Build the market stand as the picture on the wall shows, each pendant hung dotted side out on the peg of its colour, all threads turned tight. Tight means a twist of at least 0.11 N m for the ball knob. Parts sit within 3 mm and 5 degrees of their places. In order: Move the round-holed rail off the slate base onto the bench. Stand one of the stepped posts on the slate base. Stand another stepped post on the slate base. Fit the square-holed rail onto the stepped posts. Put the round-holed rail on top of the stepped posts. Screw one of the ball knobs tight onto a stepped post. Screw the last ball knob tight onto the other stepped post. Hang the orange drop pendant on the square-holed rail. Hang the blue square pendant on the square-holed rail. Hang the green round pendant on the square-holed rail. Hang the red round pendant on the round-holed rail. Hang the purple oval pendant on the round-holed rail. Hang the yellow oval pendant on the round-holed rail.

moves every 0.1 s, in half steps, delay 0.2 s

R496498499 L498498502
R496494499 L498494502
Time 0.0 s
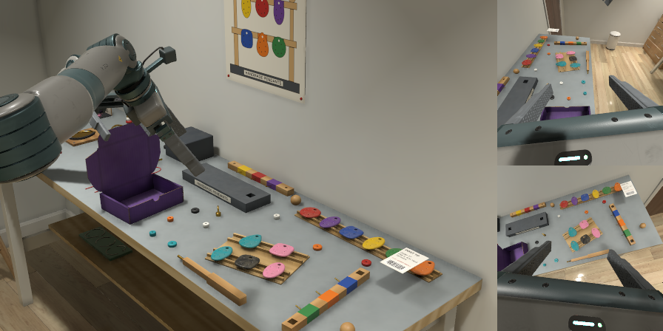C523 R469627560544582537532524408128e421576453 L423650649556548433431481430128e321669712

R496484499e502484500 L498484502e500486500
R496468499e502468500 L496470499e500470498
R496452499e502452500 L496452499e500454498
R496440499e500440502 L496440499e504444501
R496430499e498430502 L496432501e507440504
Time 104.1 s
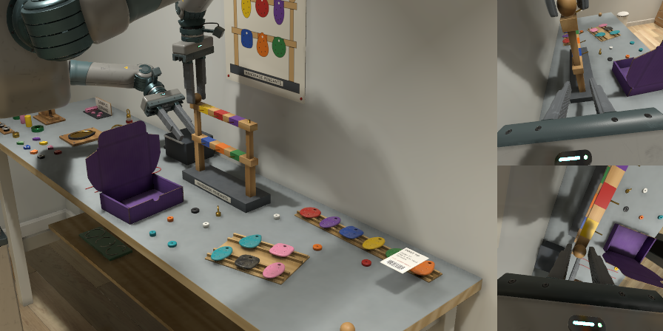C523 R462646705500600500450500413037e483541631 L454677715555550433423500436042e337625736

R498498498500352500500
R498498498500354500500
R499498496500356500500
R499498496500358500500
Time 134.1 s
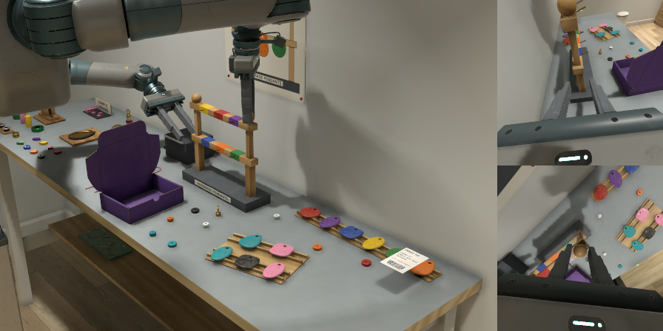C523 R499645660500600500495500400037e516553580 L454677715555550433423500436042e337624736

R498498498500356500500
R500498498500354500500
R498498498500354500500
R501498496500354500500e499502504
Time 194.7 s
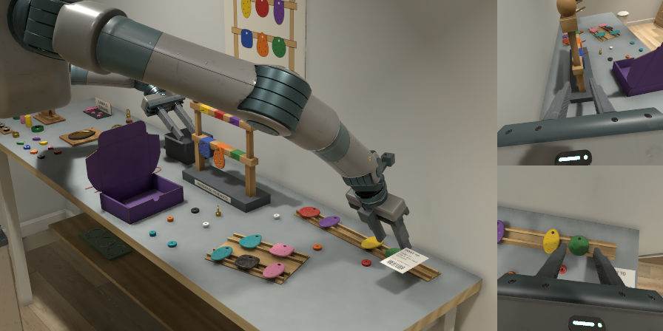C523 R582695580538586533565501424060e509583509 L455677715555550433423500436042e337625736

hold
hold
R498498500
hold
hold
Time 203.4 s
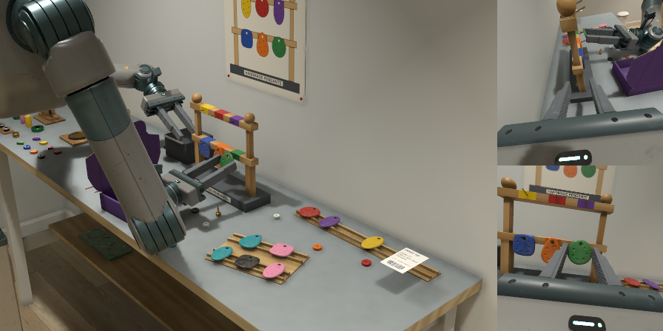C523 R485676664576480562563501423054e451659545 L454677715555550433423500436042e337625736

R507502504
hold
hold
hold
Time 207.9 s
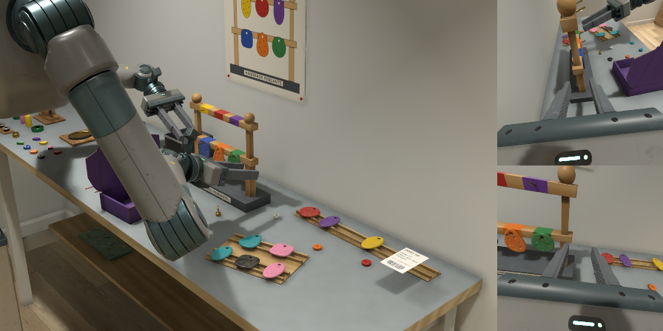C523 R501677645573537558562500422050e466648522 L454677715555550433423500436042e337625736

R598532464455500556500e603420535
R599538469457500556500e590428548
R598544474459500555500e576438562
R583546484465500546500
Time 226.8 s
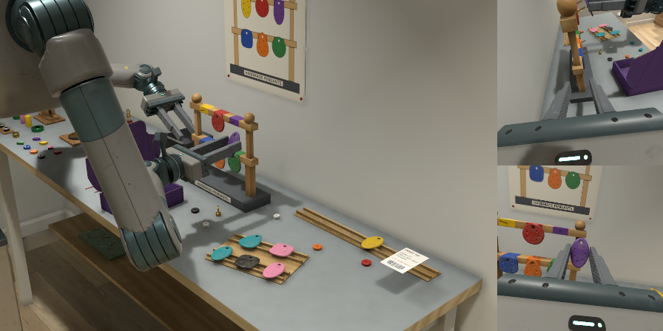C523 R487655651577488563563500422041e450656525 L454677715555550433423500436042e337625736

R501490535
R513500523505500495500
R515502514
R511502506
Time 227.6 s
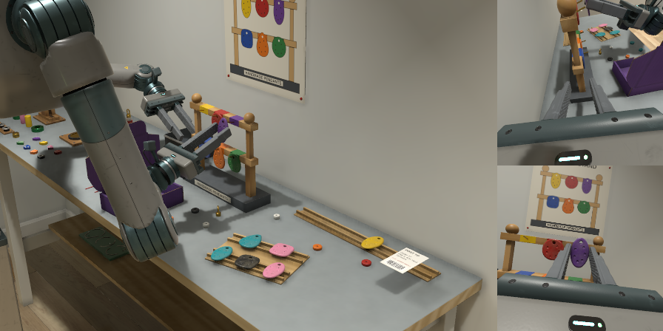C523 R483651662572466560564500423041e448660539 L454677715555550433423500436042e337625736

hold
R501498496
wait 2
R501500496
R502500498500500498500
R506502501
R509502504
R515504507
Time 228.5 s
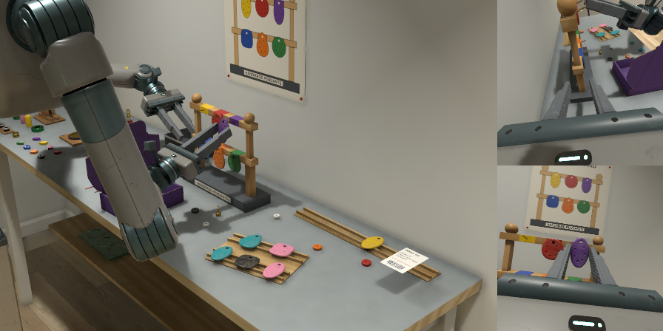C523 R483651662572466560564500423041e448660539 L454677715555550433423500436042e337625736

R518504512
R518504512
R518504512
R512504509
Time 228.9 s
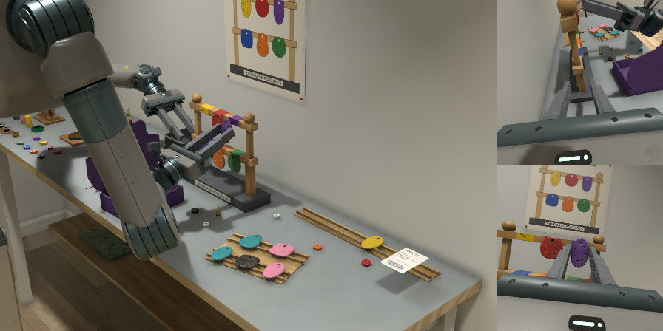C523 R485652663572465560564500423041e449660541 L454677715555550433423500436042e337625736

R509502504
hold
hold
hold
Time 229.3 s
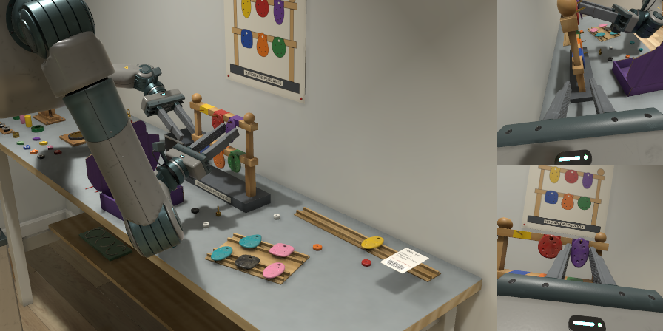C523 R488653666572465560564500423041e450660543 L454677715555550433423500436042e337625736

R498498500
hold
hold
R498498498500500498510
R498498498500500498505
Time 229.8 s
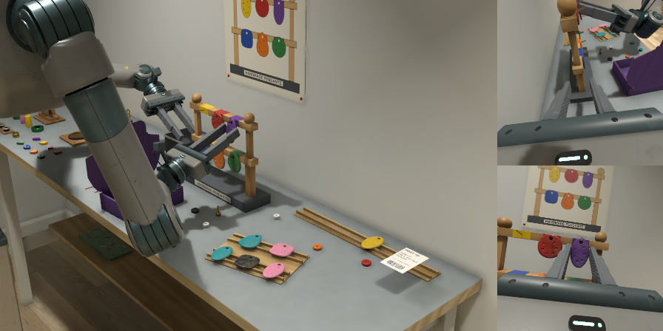C523 R488653666572465560564500423041e450660543 L454677715555550433423500436042e337625736

hold
hold
R499498496
R493496492
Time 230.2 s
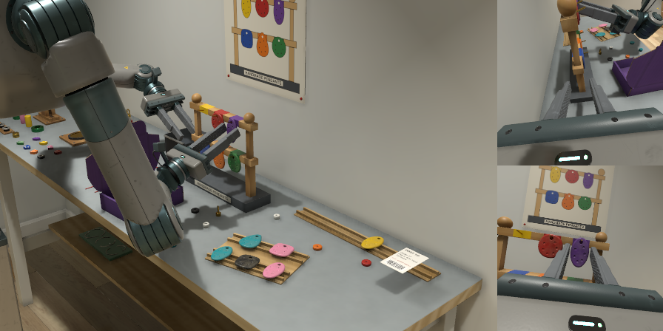C523 R488653666572465560564499423046e450660543 L454677715555550433423500436042e337625736

R490494488
R485490484
R485484482500500500468
R488476487
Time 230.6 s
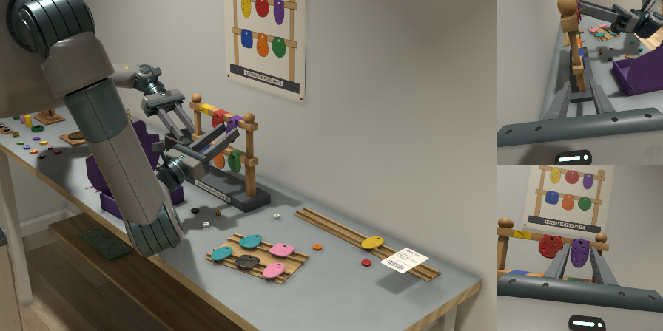C523 R487653665572465560564499423046e450660543 L454677715555550433423500436042e337625736

R493468492
R498470498
R502474500e511496505
R505484503
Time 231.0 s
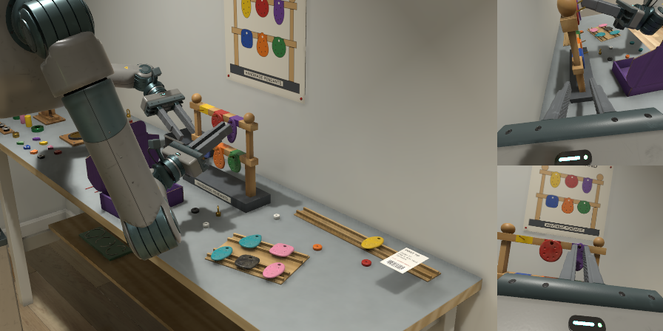C523 R485650664572465560564499423014e449660540 L454677715555550433423500436042e337625736

R509490506
R509498506
R509500506
R507500504
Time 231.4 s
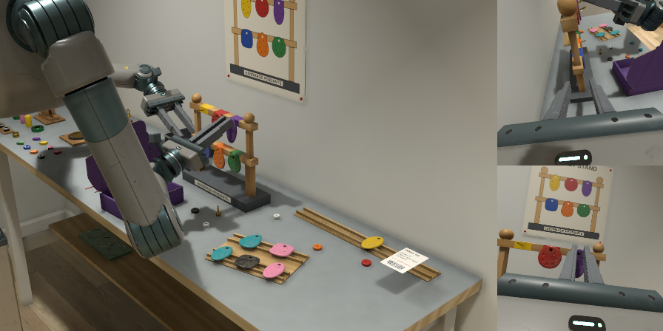C523 R486647664572465560564499423014e451659541 L454677715555550433423500436042e337625736

R506500501
hold
R502500498
hold
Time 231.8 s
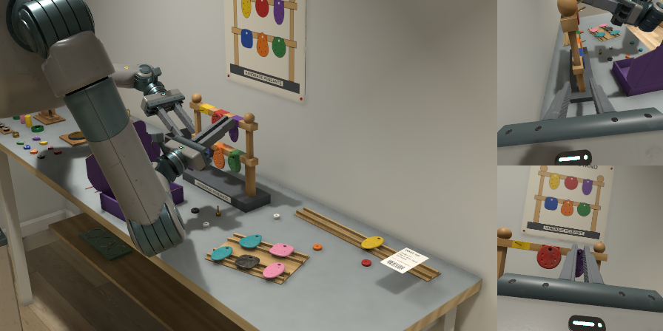C523 R488647666572465560564499423014e451659542 L454677715555550433423500436042e337625736

R500498498
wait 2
R498498498
R495498495
R485496482500500502500
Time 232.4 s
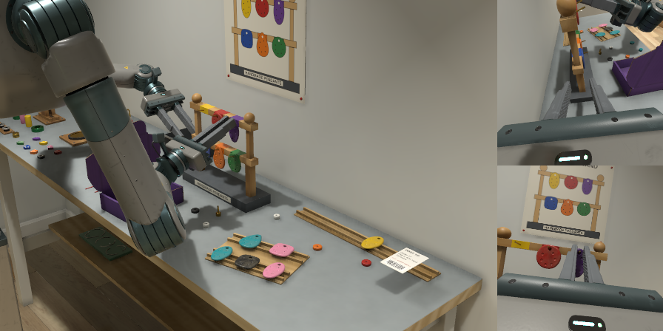C523 R488647666572465560564499423014e452659542 L454677715555550433423500436042e337625736

R475496466499500504500
R478502442494500509500
R494510423488500516500
R531524406480500524500e516474399
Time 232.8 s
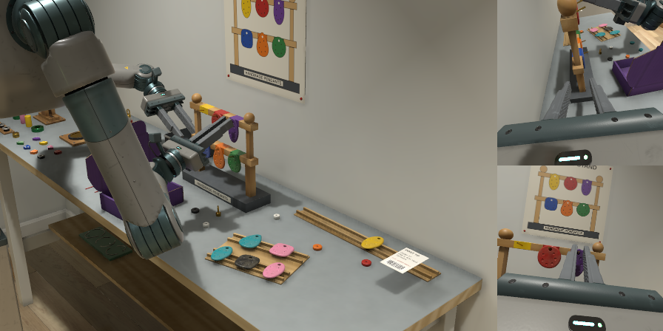C523 R485647663573466560564500423014e451659540 L454677715555550433423500436042e337625736

R563536399474500533500e537456387
R595544396469500540500e559440388
R608550399466500544512e573426393
R618552401466500544500e587412404
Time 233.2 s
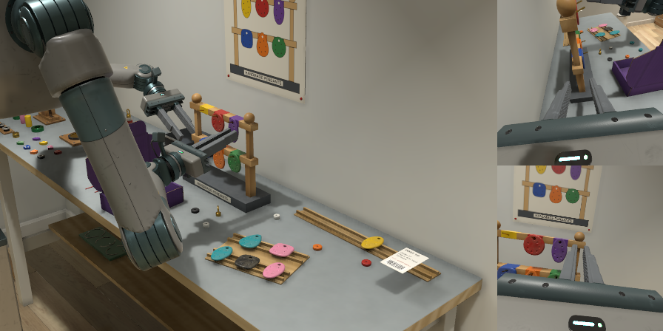C523 R491651648576485563564500423014e452656524 L454676715555550433423500436042e337625736

R620554403464500543509
R622554404463500545500
R622554404463502545508
R622554404465502546500
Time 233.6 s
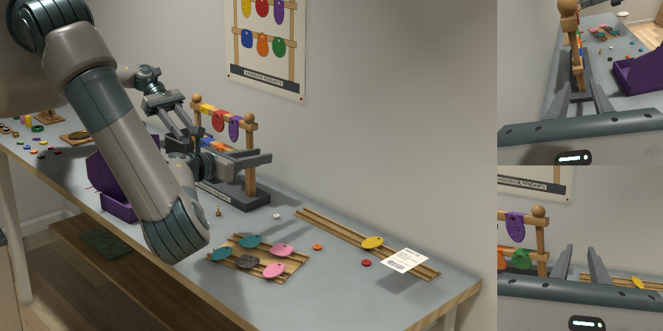C523 R512661632576518563564500423034e466642507 L454676715555550433423500436042e337625736

R619556405463502545506
R619556405463500545500
R619558407463500545500
R619558407465502546500
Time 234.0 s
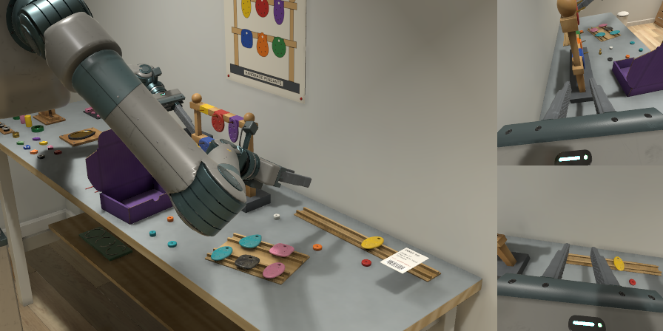C523 R533670616567549555564500423048e481621496 L454676715555550433423500436042e337625736

R617560413468502544500
R611564424471502541500
R600566438474500535500
R581564458480500526500
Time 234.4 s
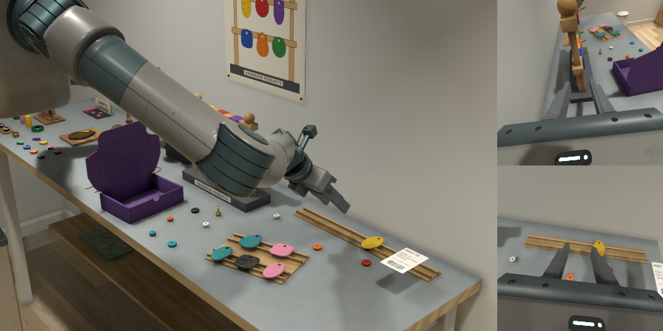C523 R554681601552574542563500423048e493604495 L455676715555550433423500436042e337625736

R563558475486500519500
R541548491
R526536502495502505500
R511526505
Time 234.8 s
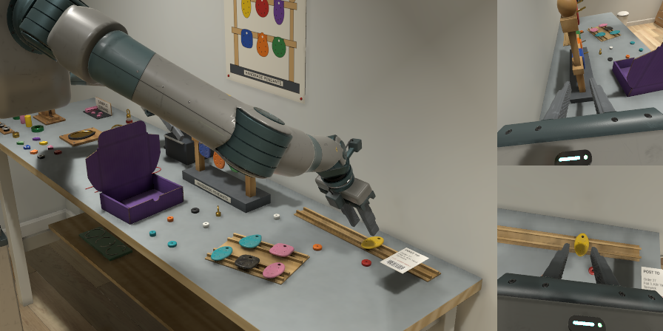C523 R568692594539586533564501423048e500599504 L455677715555550433423500436042e337625736

R507516506
hold
hold
hold
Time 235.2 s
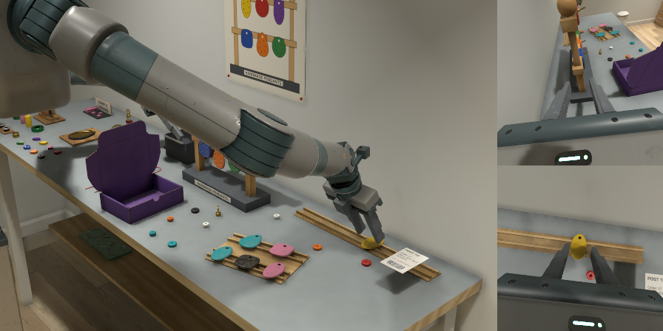C523 R571697595538587532563501422048e502602509 L454676715555550433423500436042e337625736

hold
hold
hold
R496498501
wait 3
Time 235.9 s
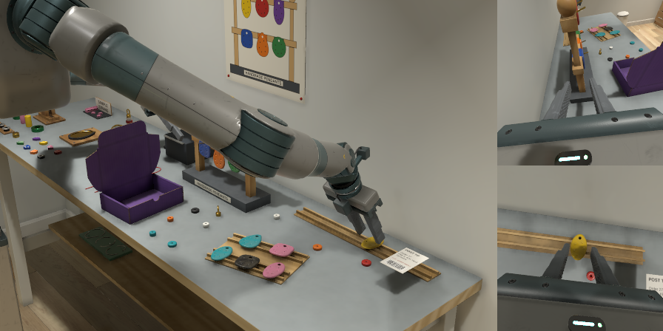C523 R571697595539587532563500422048e502602509 L455677715555550433423500436042e337625736

R500500502
R503506505
R507514508
R510522510
R512524511
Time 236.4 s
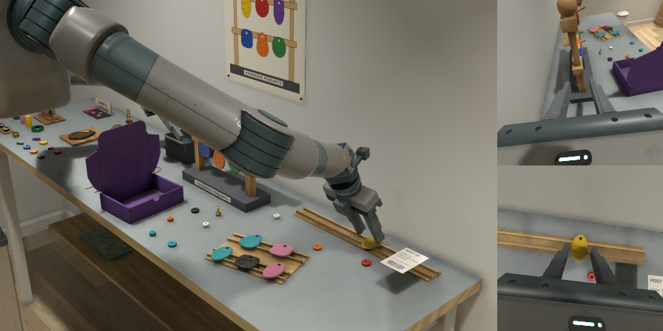C523 R571698596539587532563500422048e502603510 L454676715555550433423500436042e337625736

R510524510
R507518506
R503512505
hold
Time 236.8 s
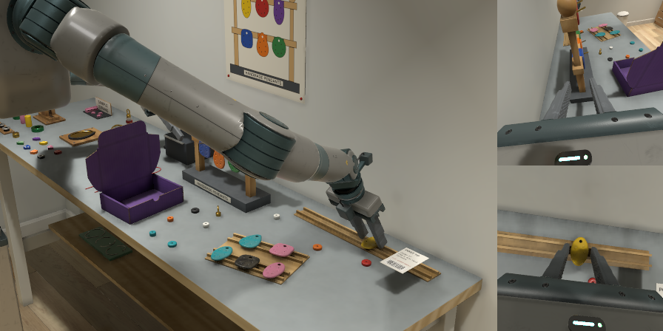C523 R573702598539587532563500422048e503605514 L455677715555550433423500436042e337625736

hold
hold
R498498498500500500489
hold
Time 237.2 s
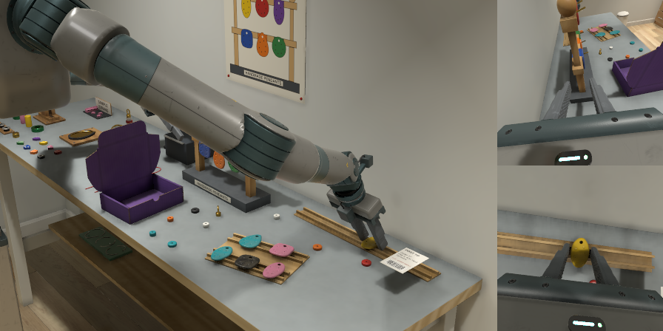C523 R574703598539587532563500422048e503606515 L455676715555550433423500436042e337625736

R498498498500500500494
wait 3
R498492500
R495486497
R490472498500500498500
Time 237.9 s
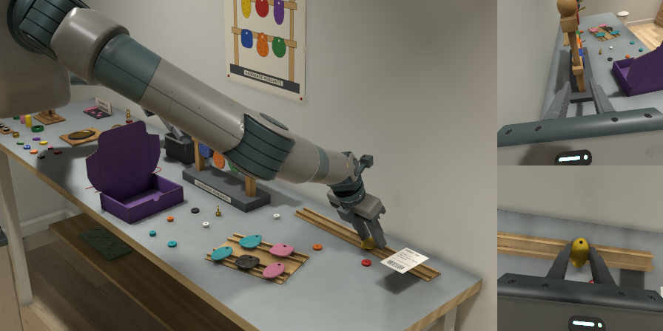C523 R574703598539587532563500422040e503606515 L454677715555550433423500436042e337625736

R482460498
R465442509506498493500
R445430519508500490500
R420428540514500483500
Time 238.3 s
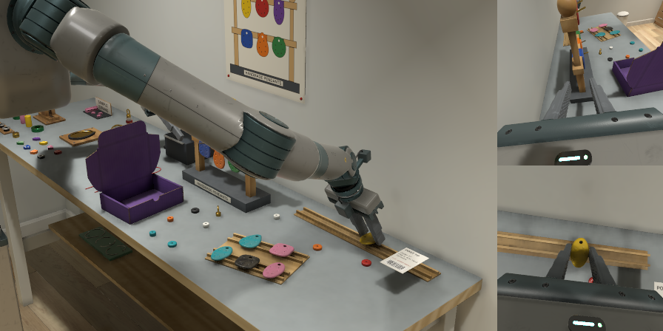C523 R572699598539586532563500422040e503604513 L455676715555550433423500436042e337625736

R399430558520500476500
R383438577525500471500
R374442587528500467500
R371448594530500466500
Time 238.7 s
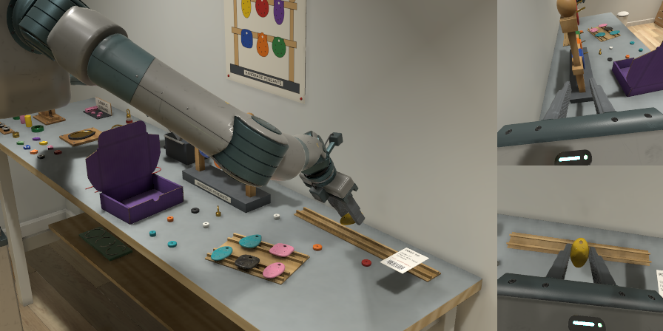C523 R559687605548579538563499422040e499604505 L454676715555550433423500436042e337625736

R370450596530500466500
R368454596530500466500
R366454595530500466500
R366456595531500464500
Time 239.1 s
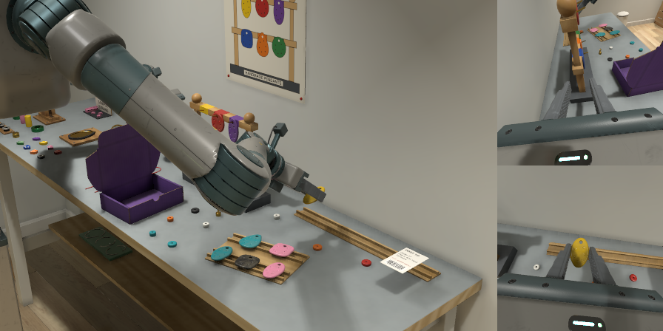C523 R537679620561561550563500422040e491616503 L454676715555550433423500436042e337625736

R364456595529500463500
R363456593528500465500
R361456592528500465500
R361454590528498465500
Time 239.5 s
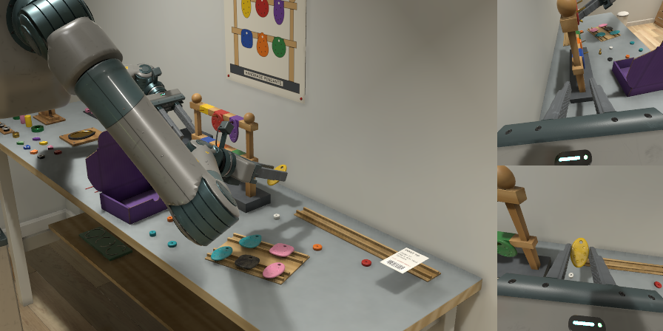C523 R515672636571538558563501422040e478635511 L454676715555550433423500436042e337625736

R359454590528498465500
R361452590528496467500
R363450591528496467500
R367448594528494467500
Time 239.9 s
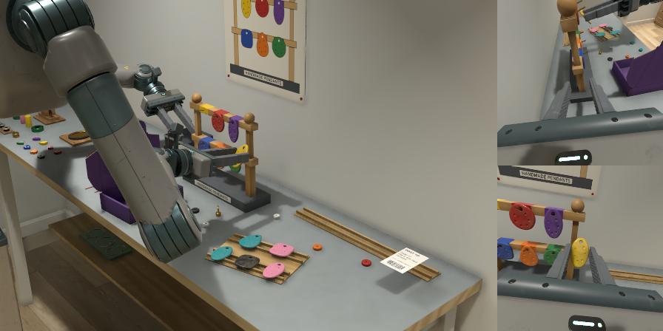C523 R491664651576514563564501423040e461652524 L454677715555550433423500436042e337625736

R370448596526494467500e430538605
R384452599525494469500e444528613
R404458600523494472500e461516614
R437470593517494479500
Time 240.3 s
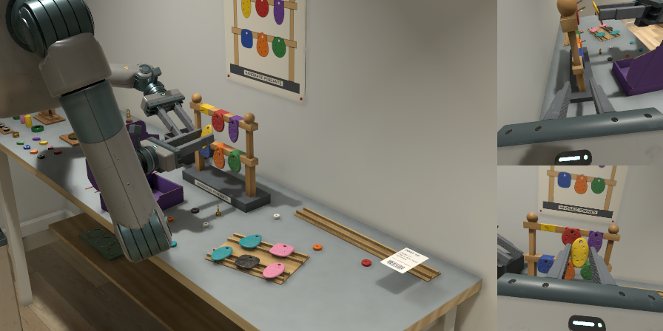C523 R469656668575489565566500425040e445661540 L454677715555550433423500436042e337625736

R466482579512496484500
R493492558
R510500539503498495500
R516502522
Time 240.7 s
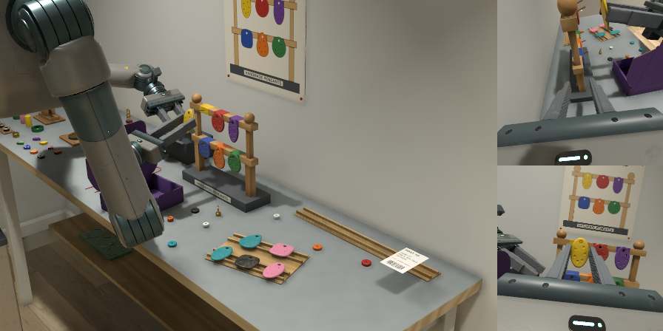C523 R458651683571473565567500426040e439663558 L454677715555550433423500436042e337625736

R514502511
hold
hold
R500500498
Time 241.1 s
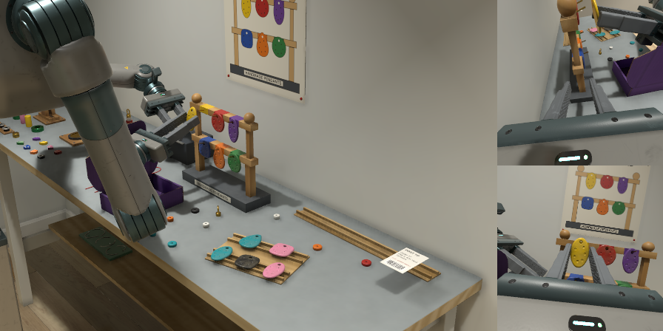C523 R460652688570472565568499427040e440663563 L454677715555550433423500436042e337625736

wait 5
R499498496
hold
R501498494
R501498496
hold
hold
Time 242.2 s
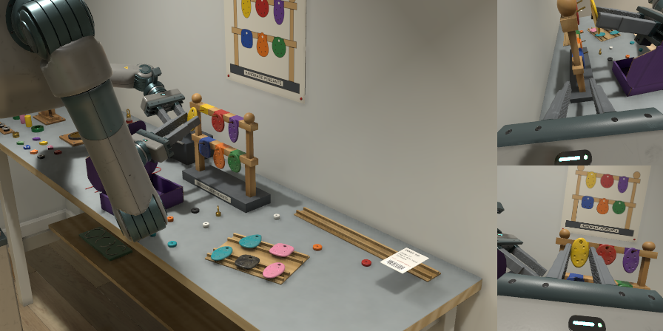C523 R461652688570472565568499427040e440663563 L454677715555550433423500436042e337625736

hold
R502496500
R506496501502500502500
R509496504
R513498507
R516500512500500502500
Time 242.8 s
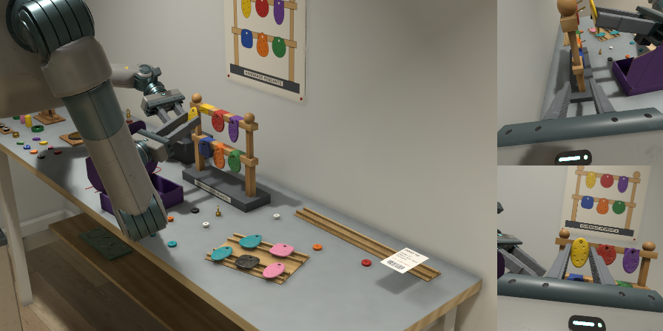C523 R461652688570472565568500427040e440662564 L454677715555550433423500436042e337625736

R520502513
R520504513
R514504509
R509502504
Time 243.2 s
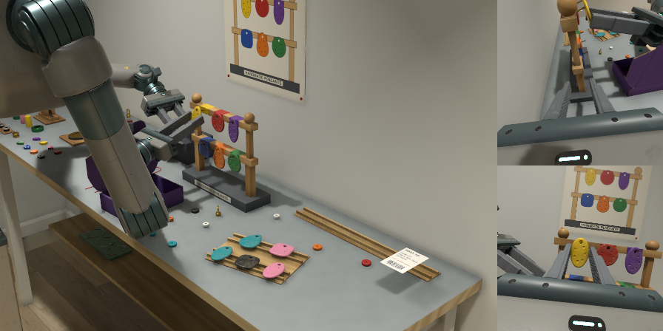C523 R464652690571473565568501427040e441662565 L454677715555550433423500436042e337625736

R504500501
hold
hold
hold
